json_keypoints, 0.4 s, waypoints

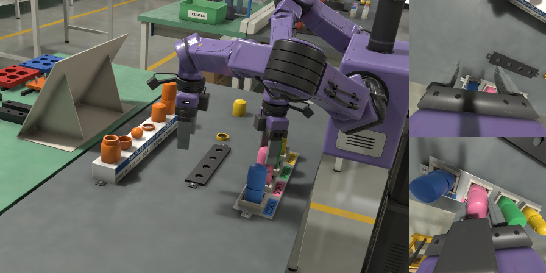R 267 131 99, 1 1 -100, 57 -82 0, 46. L 446 279 172, 0 0 -100, 21 -98 0, 80. Base. Camera 70 1294 682, 28 -86 -42, -93 -35 9
{"right": {"points": [266.1, 130.5, 219.1, 248.1, 158.6, 99.2, 285.4, 104.1, 99.0]}, "left": {"points": [446.1, 279.3, 291.7, 456.0, 230.5, 171.7, 435.4, 328.2, 171.8]}, "base": [0.0, 0.0, 0.000]}

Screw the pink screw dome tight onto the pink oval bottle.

{"right": {"points": [266.9, 131.5, 215.7, 278.6, 157.9, 95.8, 254.7, 106.0, 95.6]}, "left": {"points": [446.1, 279.8, 291.4, 456.3, 230.7, 171.5, 435.7, 328.4, 171.3]}}
